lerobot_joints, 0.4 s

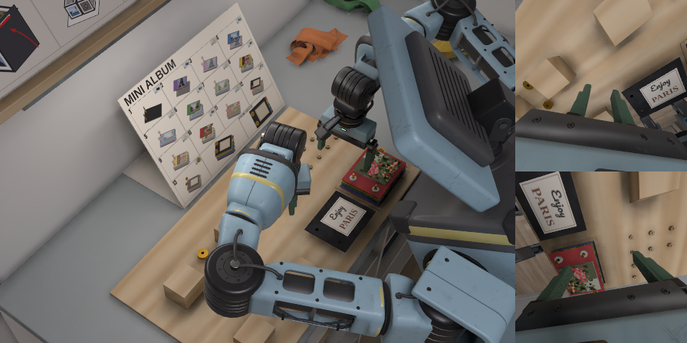R joints 138 30 -100 115 -79 83 -7, 436 -93 93, 0 -1 -100, 100 1 0, 109. L joints 128 33 -90 110 95 -92 27, 470 117 88, 1 1 -100, -77 -64 -1, 37. Torso joints 325. Base. Camera 15 846 1224, 37 -53 -76, -82 -58 0
{"right_j1.pos": 138.1, "right_j2.pos": 29.6, "right_j3.pos": -99.8, "right_j4.pos": 115.1, "right_j5.pos": -78.6, "right_j6.pos": 83.2, "right_j7.pos": -6.8, "right_grip.pos": 99, "left_j1.pos": 128.1, "left_j2.pos": 33.0, "left_j3.pos": -89.8, "left_j4.pos": 110.2, "left_j5.pos": 95.1, "left_j6.pos": -91.7, "left_j7.pos": 26.7, "left_grip.pos": 33, "t1.pos": 325.0, "forward.pos": 0.0, "left.pos": 0.0, "turn_left.pos": 0.0}

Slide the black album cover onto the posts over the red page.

{"right_j1.pos": 137.0, "right_j2.pos": 12.7, "right_j3.pos": -97.9, "right_j4.pos": 111.7, "right_j5.pos": -78.6, "right_j6.pos": 81.3, "right_j7.pos": 6.4, "right_grip.pos": 99, "left_j1.pos": 127.8, "left_j2.pos": 42.3, "left_j3.pos": -90.7, "left_j4.pos": 100.7, "left_j5.pos": 93.4, "left_j6.pos": -92.8, "left_j7.pos": 27.2, "left_grip.pos": 33, "t1.pos": 325.3, "forward.pos": -0.2, "left.pos": 0.1, "turn_left.pos": 0.0}
